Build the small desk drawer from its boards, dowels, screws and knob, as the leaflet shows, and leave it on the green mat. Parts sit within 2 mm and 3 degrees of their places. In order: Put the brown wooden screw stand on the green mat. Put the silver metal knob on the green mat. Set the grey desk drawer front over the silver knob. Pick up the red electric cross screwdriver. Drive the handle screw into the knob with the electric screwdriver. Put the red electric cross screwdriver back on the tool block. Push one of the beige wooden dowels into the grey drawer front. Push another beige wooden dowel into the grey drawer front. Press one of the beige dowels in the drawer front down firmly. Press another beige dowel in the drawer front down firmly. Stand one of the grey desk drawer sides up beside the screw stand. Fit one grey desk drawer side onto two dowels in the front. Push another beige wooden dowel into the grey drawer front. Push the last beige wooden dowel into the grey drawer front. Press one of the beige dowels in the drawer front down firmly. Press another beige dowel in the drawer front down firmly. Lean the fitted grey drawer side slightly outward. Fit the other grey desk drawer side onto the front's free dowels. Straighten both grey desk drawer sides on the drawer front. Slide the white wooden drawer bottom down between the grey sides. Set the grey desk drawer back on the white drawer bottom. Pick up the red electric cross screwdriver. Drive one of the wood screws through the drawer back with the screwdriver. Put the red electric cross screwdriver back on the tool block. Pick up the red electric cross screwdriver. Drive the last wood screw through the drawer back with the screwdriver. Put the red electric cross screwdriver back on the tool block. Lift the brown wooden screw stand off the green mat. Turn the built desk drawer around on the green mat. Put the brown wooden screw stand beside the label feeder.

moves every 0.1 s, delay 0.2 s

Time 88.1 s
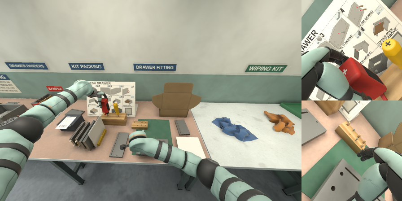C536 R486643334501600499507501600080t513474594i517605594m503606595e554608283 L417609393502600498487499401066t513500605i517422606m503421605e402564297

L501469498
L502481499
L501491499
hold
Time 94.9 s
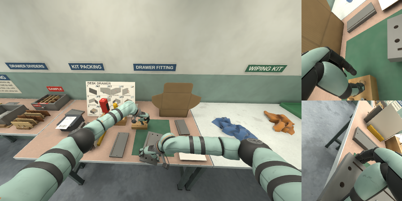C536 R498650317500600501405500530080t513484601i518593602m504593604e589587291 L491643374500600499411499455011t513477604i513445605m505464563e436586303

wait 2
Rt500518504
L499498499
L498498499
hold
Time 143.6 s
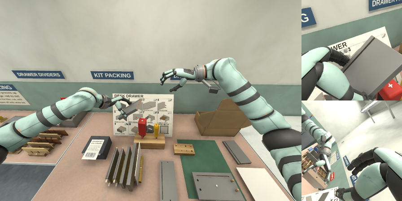C536 R518552345439578515422438508039t513513604i518565605m503565605e601571290 L474588350562578492482505402074t515503605i517417605m503416606e385570282

L542477498499499488500t502450492m501512500
L536481498499500490500
L527486499499500493500t501450492
R500498498 L515491499
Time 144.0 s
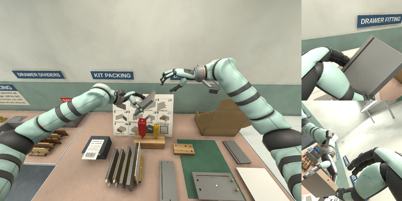C536 R518552345439578515422438508039t513513604i518566605m503565605e601571290 L493578349575566491484505401074t516503605i516417605m503416606e395573291

hold
L499498498500500499500t501450492
hold
hold
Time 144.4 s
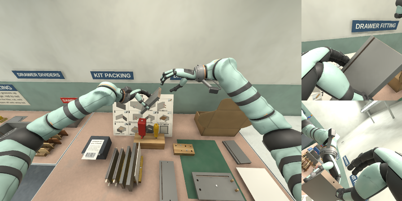C536 R518552345439578515422437508039t513513604i518566605m503565605e601571290 L499576349577563491484505401074t514503605i516417605m503416605e400573294

hold
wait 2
L500499499
hold
hold
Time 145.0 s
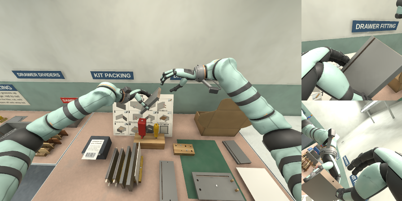C536 R518552345439578515422437508039t513513604i518566605m503565605e601571290 L499576349578562491484505401074t513503605i517417605m503416605e400574294

Lt502450492i500541496m501512500
hold
B499498500
B495492500
B489483500
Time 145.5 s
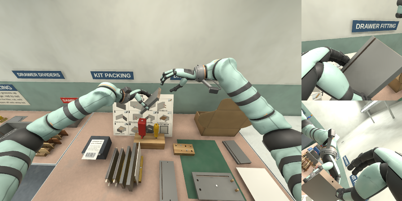C536 R518552345439578515422437508039t513513604i518566605m503565605e601571290 L499576349578562491484505401074t511503605i517417605m504416605e400574294

B484474500
B479465500
B474458500
B470453500
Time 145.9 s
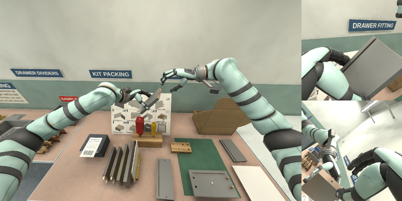C537 R519552344439578515422438508039t513513604i518566605m503565605e604571288 L499576349578562490484505401074t510503605i517417605m504415605e402574293

B468449499
B467446499
Lt506450492 B466445500
B466445500
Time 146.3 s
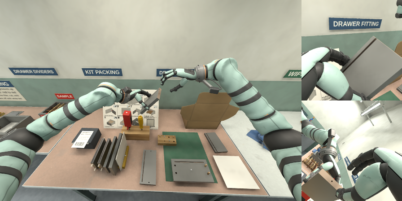C536 R519552344439578515422438508039t513513604i518566605m503565605e602571290 L499576349578562491484505401074t510503605i517417605m504415605e400574294

B467446500
B469449500
B471454500
B475460499
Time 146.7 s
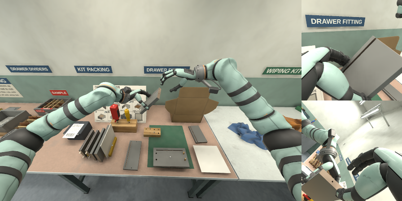C536 R518552345439578515422437508039t513513604i518566605m503565605e601571290 L498576349578562491484505401074t512503605i517417605m504416605e400574294

B480468499
B485476500
B490484500
hold
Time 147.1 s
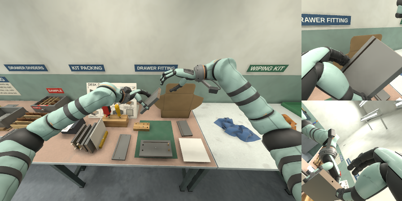C536 R518552345439577515423437508039t513513604i518566605m503565605e599571292 L498576350578562491484505401074t512503605i517417605m504416605e398574295

hold
hold
hold
Lt506450492i499542496m499512500
